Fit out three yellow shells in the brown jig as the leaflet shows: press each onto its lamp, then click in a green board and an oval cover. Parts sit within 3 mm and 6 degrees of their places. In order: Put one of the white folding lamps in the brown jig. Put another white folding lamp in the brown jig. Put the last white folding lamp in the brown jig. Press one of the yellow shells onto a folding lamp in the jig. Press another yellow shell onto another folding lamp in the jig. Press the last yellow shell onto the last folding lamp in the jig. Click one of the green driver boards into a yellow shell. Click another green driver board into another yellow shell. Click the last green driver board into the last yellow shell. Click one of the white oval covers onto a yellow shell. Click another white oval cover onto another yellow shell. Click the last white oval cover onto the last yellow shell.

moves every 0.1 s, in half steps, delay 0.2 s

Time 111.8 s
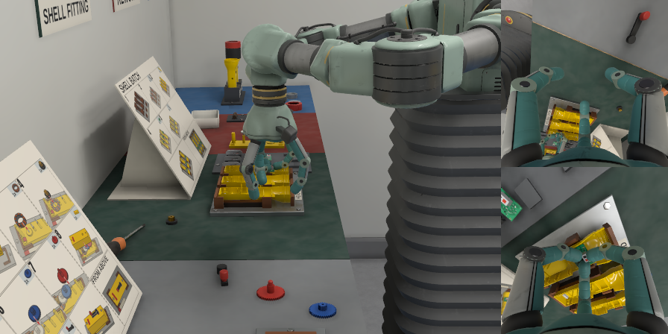C518 R509626615503600505544503410009t500487630i511505630m490506629e539563675 L505603524499600500433499425070t500544647i538479647m463479647e551544471

R506502503501498496500
R506496503500500494500
R504494501501500493500
R504492501500500492500i492496496
R504492501t500505497m507496496
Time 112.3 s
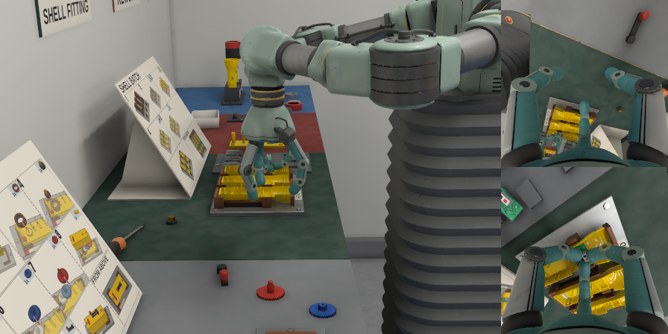C518 R509626616504600505545503411008t500488632i511506632m490506631e539562675 L504603524500600500433500425070t500544647i538479647m463479647e551544471

R504492501498500493500t500504497i493496496m506497496
R501492501t500503498i495497497m505497497
hold
hold
hold
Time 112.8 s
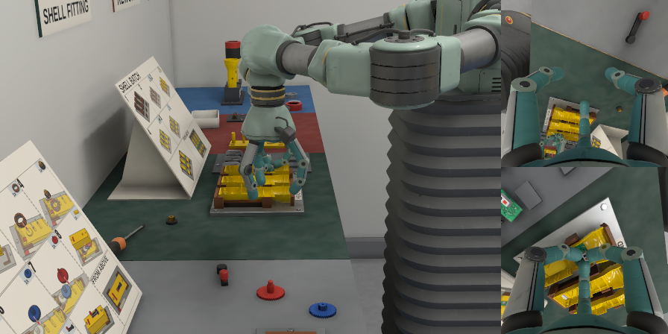C518 R509625616509599505545500411008t500487632i510505632m489506632e538561675 L504603524499600500433499425070t500544647i538479647m463479647e551544471

hold
R503498503500500503500
R504500501
R504502501500500506500
R504502501500500506500
R503502503502500507500
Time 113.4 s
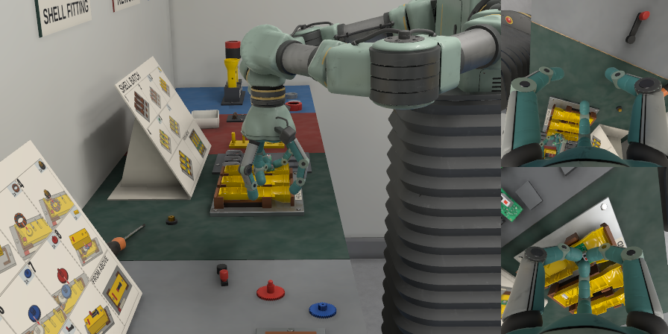C518 R509625616508600505545501411008t500487632i510505632m489506632e538561675 L504603524499600500433499425070t500544647i538479647m463479647e551544471

R503500503500500506500i496498498m505498497
Rt500501499i499499499m502499499
Rt500499500i501500500m499500500
Rt500498500i502501500m498501500
Rt500496500i503502500m497502500
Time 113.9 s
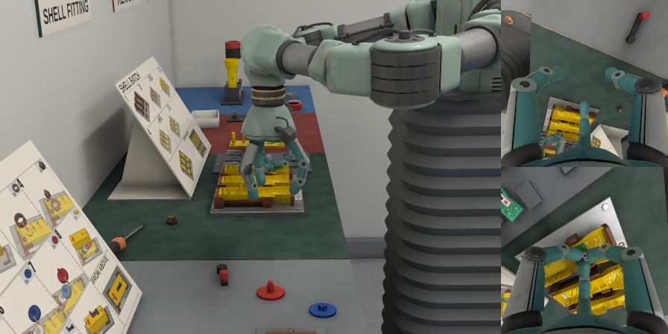C518 R509625616505600505545502411009t500487632i511506633m489506632e539562675 L504603524499600500433499425070t500544647i538479647m463479647e551544471

Rt500495500i504502500m496503500
Rt500495500i504503500m495503500
Rt500498500m495503501
Rt500499500m496503501
hold
R501496501
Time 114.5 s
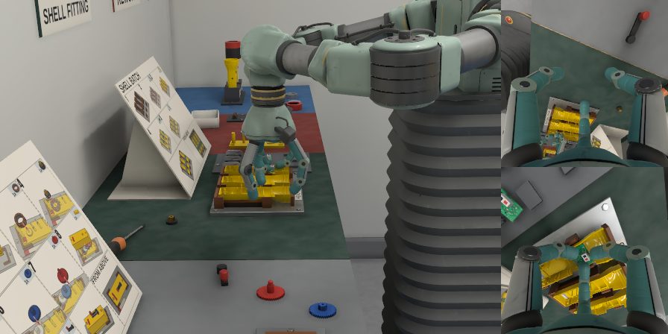C518 R509625616505600505545502411020t500481632i516509633m484508632e539562676 L504603524499600500433499425070t500544647i538479647m463479647e551544471

R501482501m498502501
R502464507m498501501
R503452532499498501500t500503499i497498498m503498499
R504454564497498503500t500505498i494497497m506496497
R503468596496498504500t500501500i499500500m501499500
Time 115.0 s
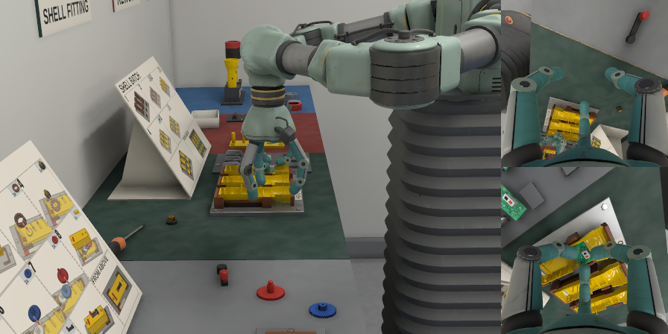C518 R509622616505600505545502411024t500481632i516509633m482511633e539561676 L504603524499600500433500425070t500544647i538479647m463479647e551544471

R504482616496496504500t500499501m500500501
R503492629496496504500
R505496630496496504500i502501501
R503502629494496503500
R503510620
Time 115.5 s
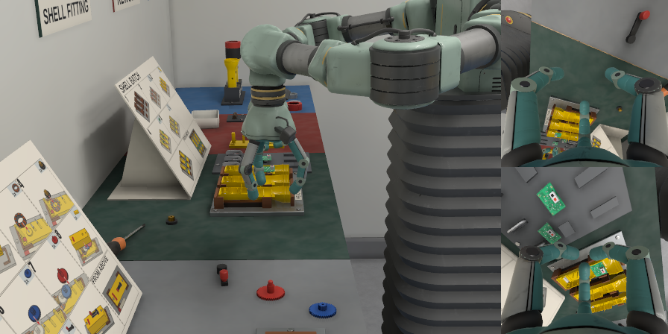C518 R509617636502600503547502412019t500483632i515509632m484509632e545556691 L504603524499600500433499425070t500544647i538479647m463479647e551544471

R503524590497498503500
R503534555
R502530524
R503518508500500500500
hold
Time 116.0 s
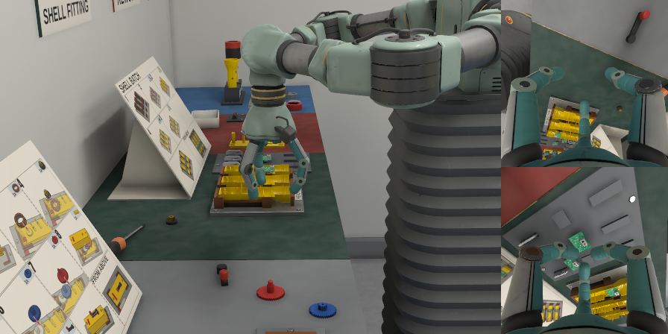C518 R509622655500600500548500412020t500482632i516509632m484509632e557556706 L505603524499600500433499425070t500544647i538479647m463479647e551544471

hold
hold
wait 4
R500498497
hold
hold
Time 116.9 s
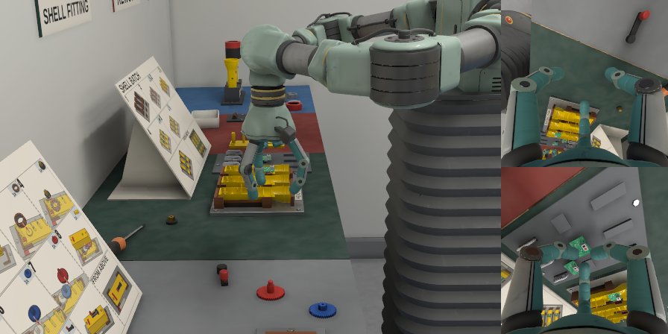C518 R509623655500600500548500412020t500482632i516509632m484509632e558558707 L504603524499600500433499425070t500544647i538479647m463479647e551544471

hold
hold
R501514499
R500532497
R500542497
R500538500
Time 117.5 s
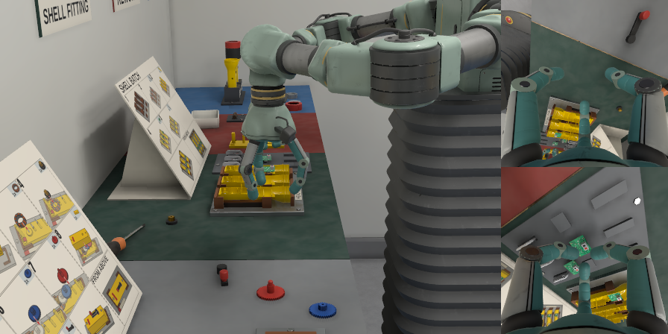C518 R509624655500600500548500412020t500482632i516509632m484509632e557558706 L504603524499600500433499425070t500544647i538479647m463479647e551544471

R500524500
R501512501
hold
Rt500504500i497498500m504498500
Rt500505500i496498500
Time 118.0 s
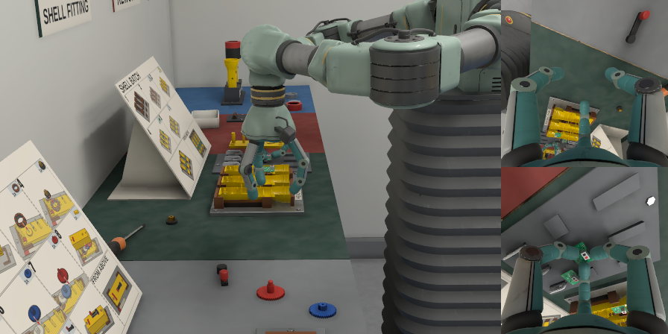C518 R508631655500600500548500412020t500482632i516509632m484509632e557562705 L504603524499600500433499425070t500544647i538479647m463479647e551544471

Rt500505500i496498500m504498500
Rt500504500i496498500m504497500
Rt500499500i501500500m504497500
Rt500501499i498498498m502499498
Rt500503497i495496496m503498496
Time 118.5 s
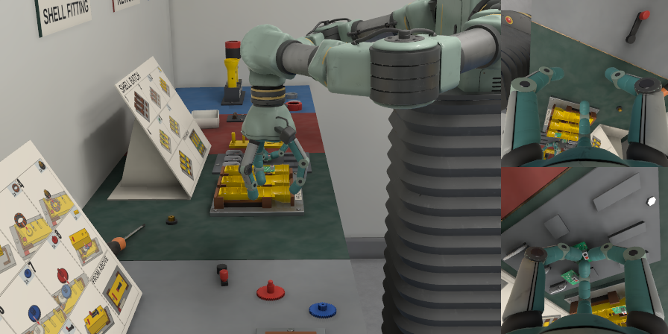C518 R508631655500600500548500412010t500488633i512508633m489506633e557562705 L504603524499600500433499425070t500544647i538479647m463479647e551544471

Rt500505497i493495495m505498495
Rt500505497i493496496m505497497
Ri494495496m504498498
hold
Ri495494496m502500499
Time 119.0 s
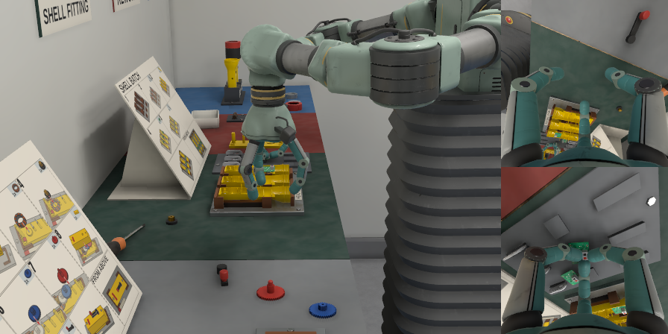C518 R508631655500600500548500412006t500488632i510508632m493504629e557562705 L504603524499600500433499425070t500544647i538479647m463479647e551544471

Rt500503498i498495497m499501501
Ri498495498
hold
R503484500i499494498m501500500
R503462500
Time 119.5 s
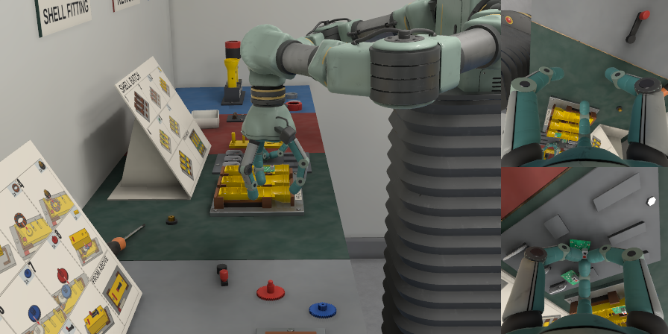C518 R508631655500600500548500412005t500488632i509508632m493504630e557562705 L504603524499600500433499425070t500544647i538479647m463479647e551544471

R502440486
R500426459t500504497i498494497
R500434424m500499499
R500456388500502500500
R501478367t500505497
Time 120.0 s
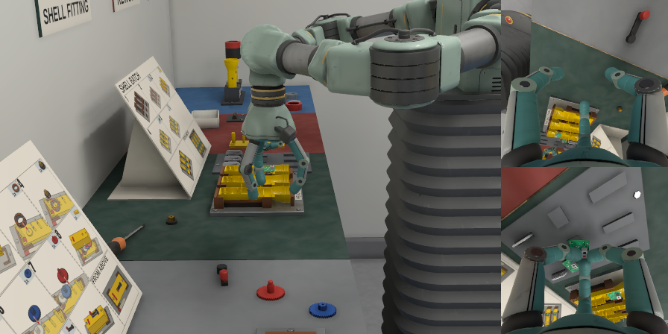C518 R508622652500600500548500412005t500488632i510507632m494504629e556558705 L505603524499600500433499425070t500544647i538479647m463479647e551544471

R502492354500504500500
R500496353i497494496m501500500
R502498351500504500500
R500498353i497493496
R500498353499504501500
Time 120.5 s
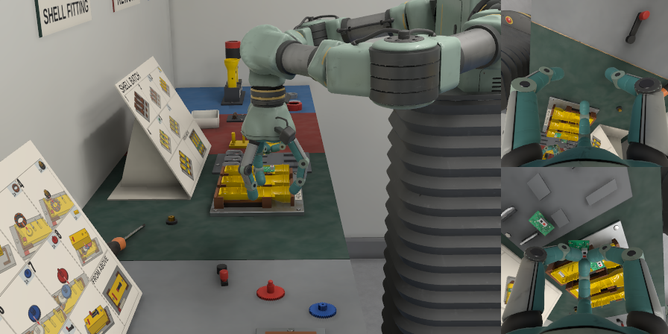C518 R508618625500600500547500412005t500488632i510507632m494503629e544558689 L504603524499600500433499425070t500544647i538479647m463479647e551544471

R501504370
R502514398m501499499
R502520436t500506496
hold
R504506490
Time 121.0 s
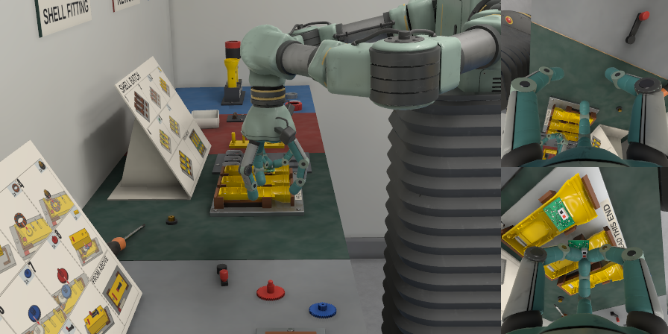C518 R508620598500600500545500411005t500488632i510507632m494503629e535560665 L504603524499600500433500425070t500544647i538479647m463479647e551544471

R503500500
hold
hold
hold
hold
hold
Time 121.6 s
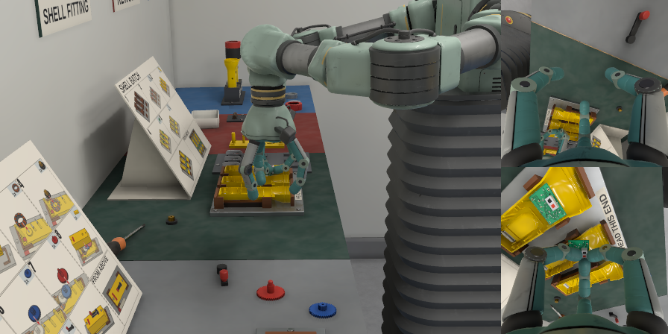C518 R508621596500600500545500411005t500488632i510507632m494503629e535562662 L504603524499600500433499425070t500544647i538479647m463479647e551544471

hold
hold
R503498506
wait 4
R503496500500496500500
R503496500501492499500
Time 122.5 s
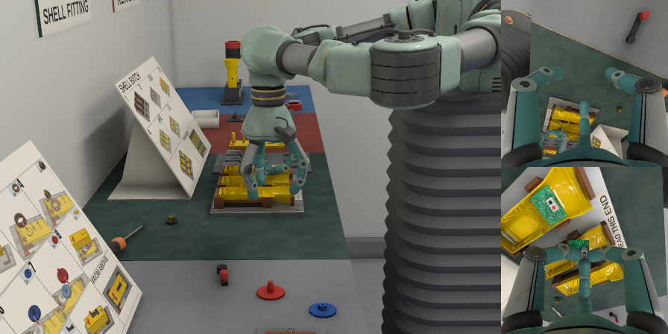C518 R508622596500600500545500411005t500488632i510507632m494503629e535562662 L504603524499600500433499425070t500544647i538479647m463479647e551544471

R503496500501488499500
R503496500501486499500
R503496500500484500500
R503496500500484500500
R503498500500484500500
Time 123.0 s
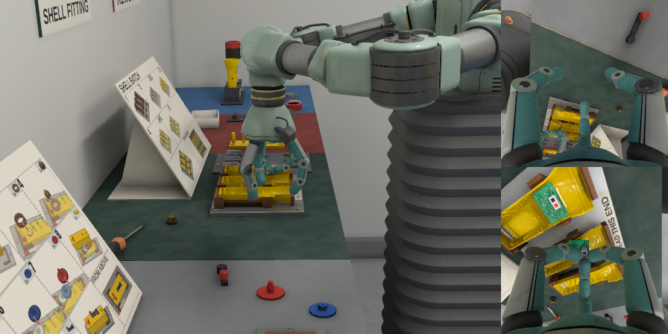C518 R508621596500600500550500414005t500488632i510507632m494503629e534561662 L504603524499600500433499425070t500544647i538479647m463479647e551544471

R503498500500484500500
R503498500500484500500
R503496500501484499500
R504496501501484499500i498492497m500499499
R503496500501484499500
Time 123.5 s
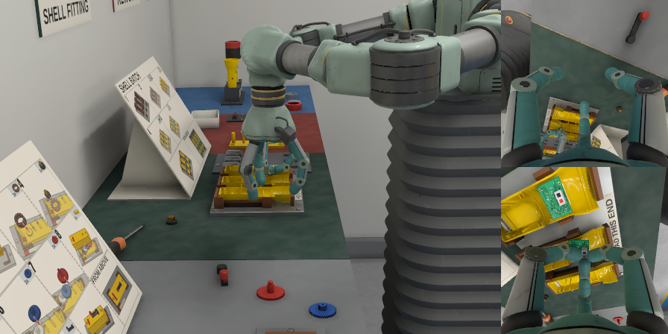C518 R508621596500600501560500420005t500488632i510507632m494503629e534560661 L504603524499600500433499425070t500544647i538479647m463479647e551544471

R504496501500484500500
R503496500500484500500
R504496501500484500500
R501498501500484500500
R503498500500484500500
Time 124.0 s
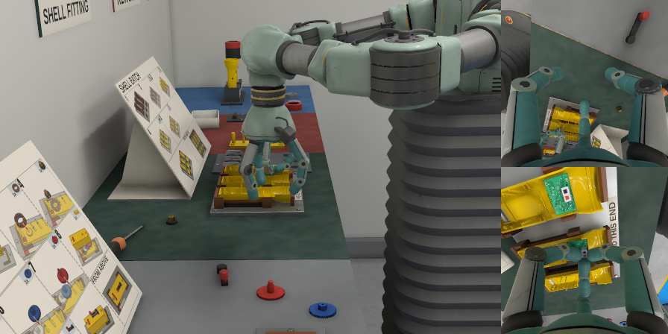C518 R509621595501600501569500427005t500487633i511506633m494503628e534558661 L504603524499600500433499425070t500544647i538479647m463479647e551544471

R503498500501484499500
R503496500501484499500
R503496500501484499500
R503496500500484500500
R504496501500484500500i496493495
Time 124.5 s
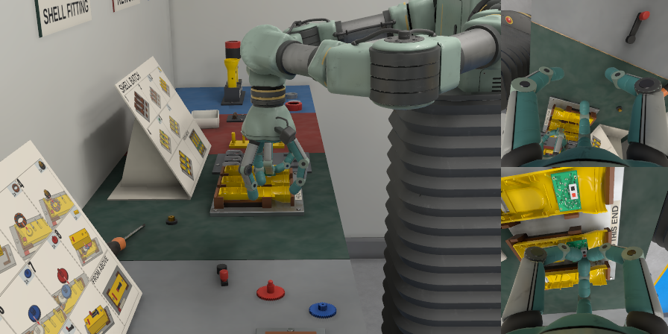C518 R509621595502600502576500435005t500487633i511506633m494503628e533557660 L504603524499600500433499425070t500544647i538479647m463479647e551544471

R504496501500484500500
R504496501500486500500
R501498501500490500500
R501498501
R501498501
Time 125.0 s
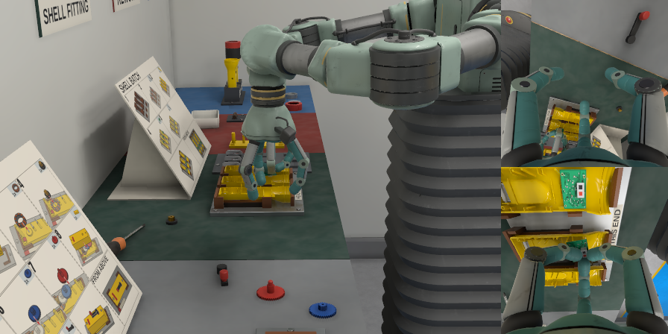C518 R509621595502600503583500444005t500488633i511506632m494503628e533556660 L504603524499600500433499425070t500544647i538479647m463479647e551544471

hold
Rm500500501
hold
hold
Rm502500499
hold
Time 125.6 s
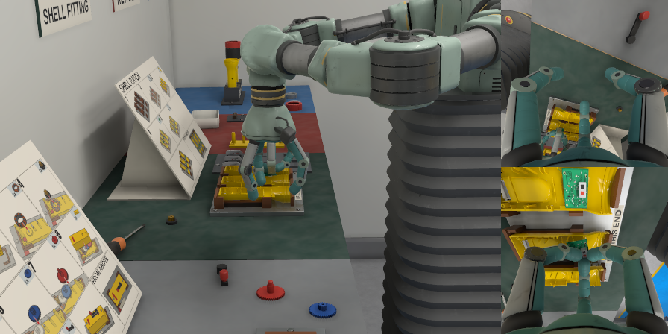C518 R509621595502600503584500445005t500488633i511506632m494503629e533556659 L504603524499600500433499425070t500544647i538479647m463479647e551544471

hold
hold
R501498501500502500500
R501498501500506500500
R501498501500510500500
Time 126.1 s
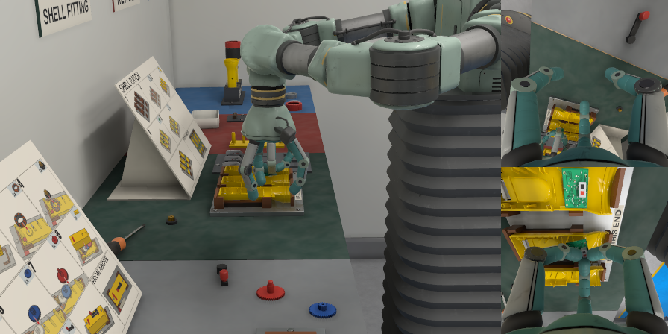C518 R509621595502600503584500445005t500488633i511506632m495503629e533556659 L504603524499600500433499425070t500544647i538479647m463479647e551544471

R503498500497512500500
R503498500497512500500i495493495m500500499
R503498500497512500500
R501498501497512500500
R501498501499512499500
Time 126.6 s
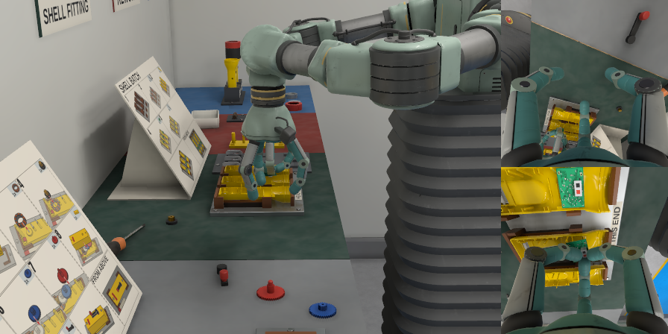C518 R509621595502600502580499440005t500488633i511506632m495503629e533557660 L504603524499600500433499425070t500544647i538479647m463479647e551544471

R501498501499512499500
R501500501500510500500
R500508500499508501500
R500516500499506501500
R500520500
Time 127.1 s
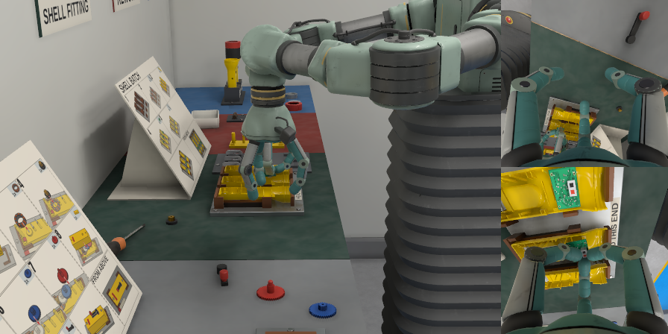C518 R509621594502600501575499434005t500488633i511506632m494503628e533558660 L504603524499600500433499425070t500544647i538479647m463479647e551544471

R501518501
R500512503
Rt500504497i496495496m501500500
Rt500501499i498498499m501500500
R503502503t500499500i500501500m499500500
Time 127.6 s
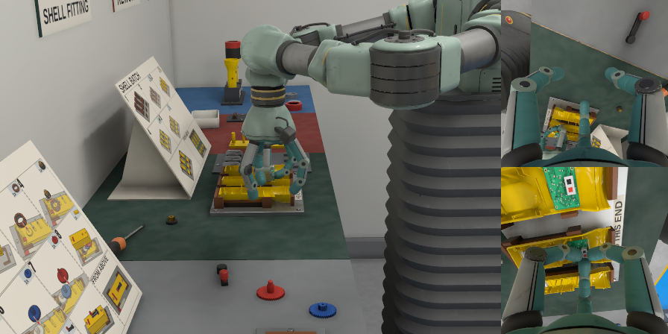C518 R508625594502600500573499432005t500488632i512506632m495503628e534560660 L504603524499600500433499425070t500544647i538479647m463479647e551544471

Rt500497500i502501500m497501500
Rt500496500i503502500m496502500
Rt500494501i504502500m495503500
hold
Rt500495502
R503498503t500496502
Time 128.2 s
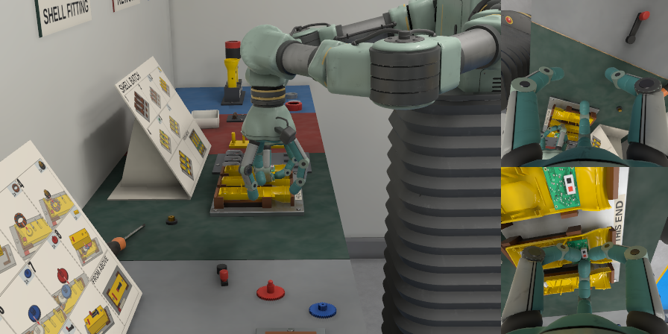C518 R508625594502600500573499432011t500486631i514508632m492505628e534560659 L504603524499600500433500425070t500544647i538479647m463479647e551544471

R503490503500502500500t500496502
R502482504500504500500
R502482504500508500500t500497502
R502486504500510500500t500499501
R503492503499512501500t500501500e503510500
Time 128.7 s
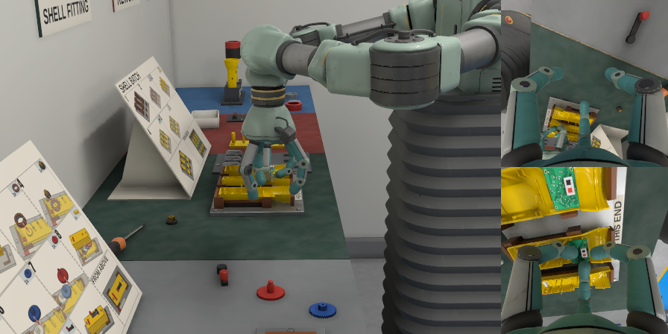C518 R508624594502600500573499431018t500480633i516509632m489506628e534560660 L504603524499600500433500425070t500544647i538479647m463479647e551544471

R502496504499512501500t500502499
R502496504499512501500m499501501
R502498504500512500500m497502502
R503496503500512500500m497502503
R503498503500512500500m497502503
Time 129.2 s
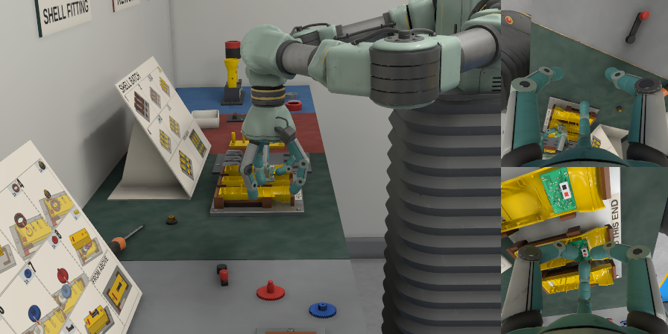C518 R508623595501600500567499426017t500481632i516509632m489506628e534561660 L504603524499600500433499425070t500544647i538479647m463479647e551544471

R503496503501512501500
R502498504500512503500m498501502
R502496504500512503500
R502496504499512501500
R502496504500512500500
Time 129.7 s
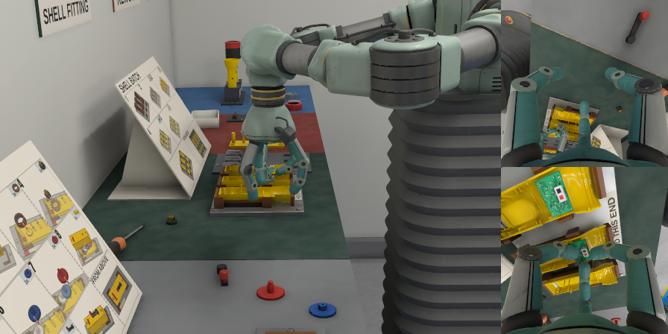C518 R508623595501600500560499420020t500482632i516509632m485509632e534561661 L504603524499600500433499425070t500544647i538479647m463479647e551544471

R502496504500512500500
R502498504501512501500
R503498503500512503500
R503498503499512501500
R502496504499512501500
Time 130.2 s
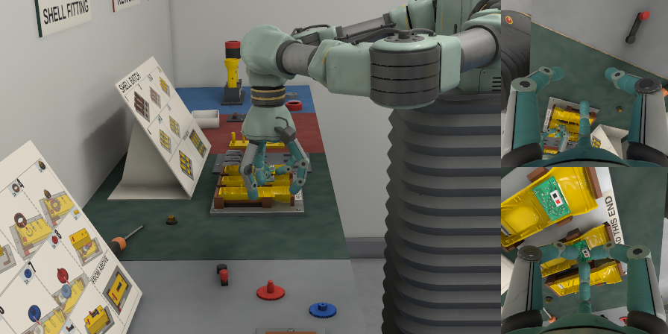C518 R508623596500600500553500415020t500482632i516509632m485509633e535562661 L504603524499600500433499425070t500544647i538479647m463479647e551544471

R502496504500512500500
R502496504500512500500
hold
hold
hold
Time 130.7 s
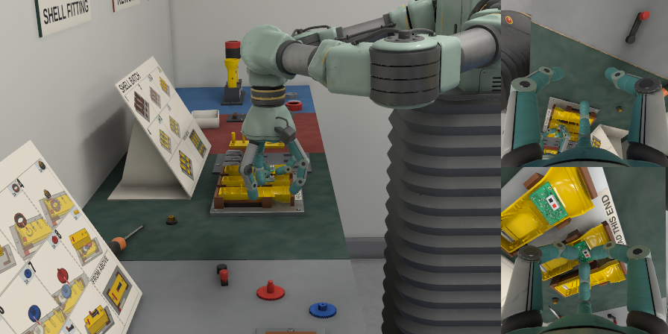C518 R508622596500600500546500411020t500482632i516509632m485509633e535562662 L504603524499600500433499425070t500544647i538479647m463479647e551544471

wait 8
R501498501499500501500
R501498501496500502500
R503498503493500502500
R503498503492500500500
R504498501492502500500
hold
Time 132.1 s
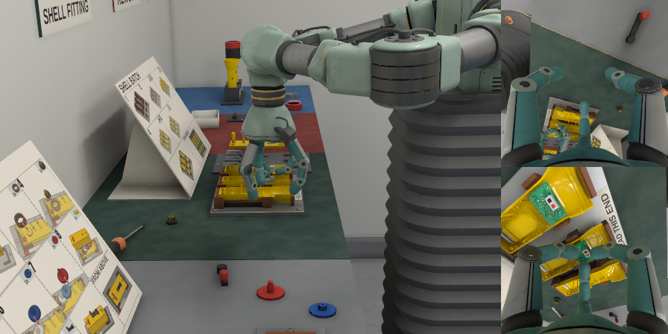C518 R508622596499600498545499411020t500482632i516509632m485509633e535563662 L504603524499600500433500425070t500544647i538479647m463479647e551544471

R503498500493502502500
R501498501493500502500
R503500503492500500500
R503502503492500500500
R504506501
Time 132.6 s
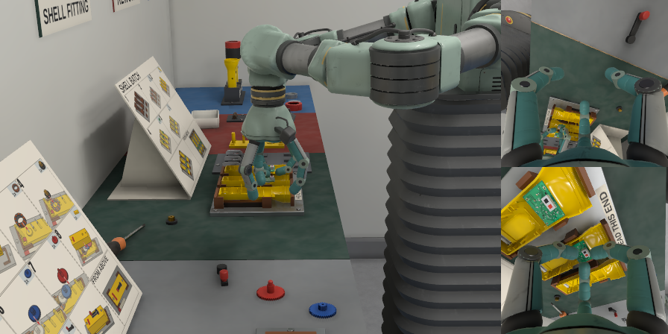C518 R508623596499600493544494411020t500482632i516509632m485509633e536565665 L504603524499600500433500425070t500544647i538479647m463479647e551544471

R503512500
hold
hold
hold
Rt500504500i496499500m504498500
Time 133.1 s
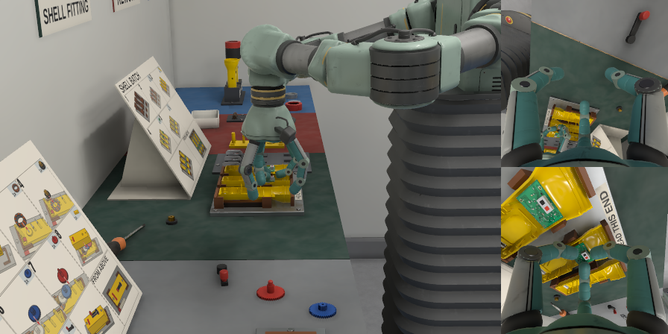C518 R508624596499599490544491411020t500482632i516509632m485509633e538568666 L504603524499600500433499425070t500544647i538479647m463479647e551544471

Rt500505500i496498500
Ri496498500m504497500
Rt500504500i496498500m504497500
Rt500504500i496498500m504498500
Rt500499500i498499500m501500499
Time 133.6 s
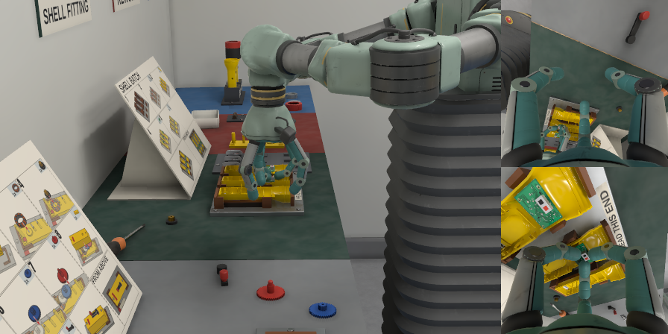C518 R508625595499599490544491411012t500486632i513507632m488507633e538568666 L504603524499600500433499425070t500544647i538479647m463479647e551544471

Rt500500499i498498498m503498497
Rt500502497i495497495m506497495
Rt500503498i496498496m505497496
R501494501503500500500t500504498i495498497m505498497
R503490503i496498498
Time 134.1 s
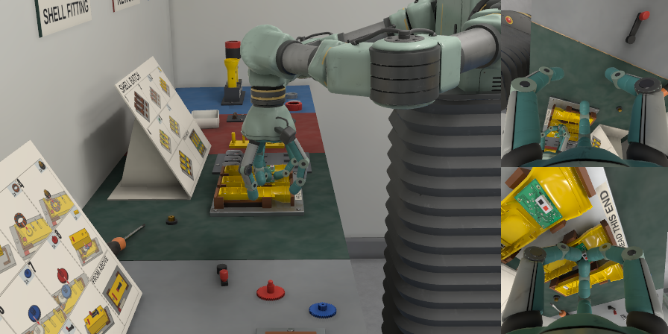C518 R508625595499599490544491411009t500487632i511506632m490505632e538568666 L504603524499600500433499425070t500544647i538479647m463479647e551544471

R503490503506500500500
R503490503506500500500
R503492503508500500500t500503498
R503492503508500500500
R503494503508500500500
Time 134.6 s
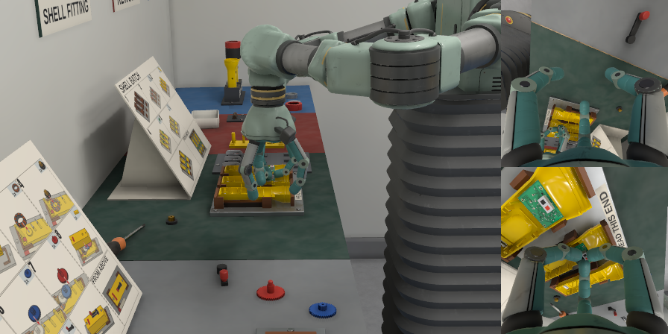C518 R508624596499600492545493411008t500487632i511506632m490506632e537566665 L504603524499600500433499425070t500544647i538479647m463479647e551544471

R503494503508500500500
R503494503507498501500
R503494503507498501500
hold
R504496501503500500500
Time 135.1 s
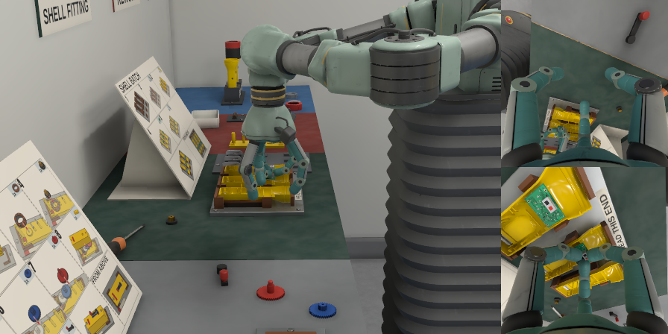C518 R508623596499600498545498410008t500487632i511506632m490506632e536564663 L504603524499600500433499425070t500544647i538479647m463479647e551544471

hold
hold
hold
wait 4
R501500501498502496500i495497497m504497498
R500502500498502493500
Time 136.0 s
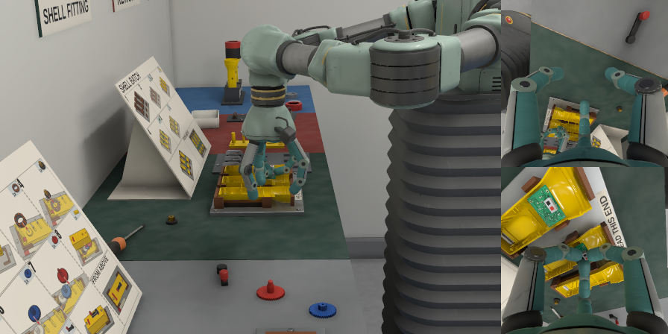C518 R508623596499600500545501411008t500487632i511506632m490506632e535563662 L504603524499600500433499425070t500544647i538479647m463479647e551544471

R499508501498502493500
R499514501
R500520503
R503524503
R503528503
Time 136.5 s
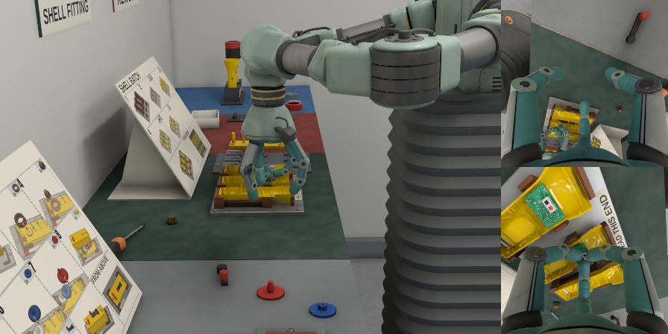C518 R508624596503600500544498410008t500487632i511506632m490505633e535563661 L504603524499600500433499425070t500544647i538479647m463479647e551544471

R503536503t500504498m505498497
R503534503i494497497m507497496
Rt500505499i493497497
Rt500505499
hold
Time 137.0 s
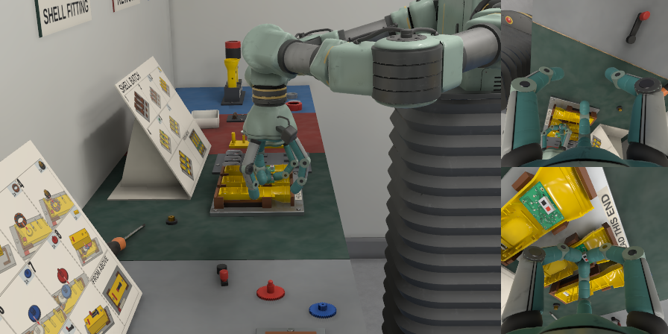C518 R508626596502600499544498410009t500487630i511506630m490505630e536565661 L505603524499600500433499425070t500544647i538479647m463479647e551544471

hold
R503514503
R503502503
R503496503500500494500
R504492501500500492500
R504490501500500492500
R503490500500500492500i493496496
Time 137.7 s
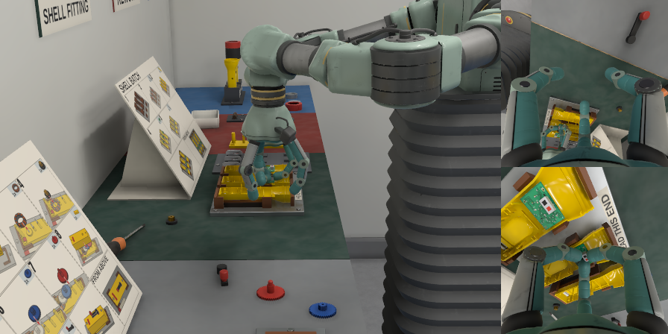C518 R508626596503600499544498410008t500487631i511506631m490505631e535565661 L504603524499600500433500425070t500544647i538479647m463479647e551544471

Ri494497497
R503492503t500503497i496498497m506498496
hold
R503496503t500504497i495497497
Rt500504498m506497496
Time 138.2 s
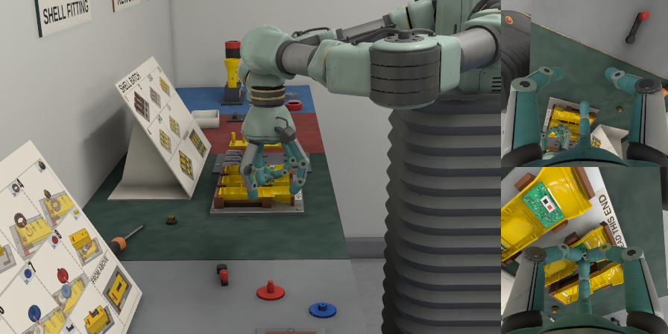C518 R508625596508600499544496410008t500487632i510506632m490505632e535563660 L504603524499600500433499425070t500544647i538479647m463479647e551544471

hold
hold
hold
hold
R503500503500500503500
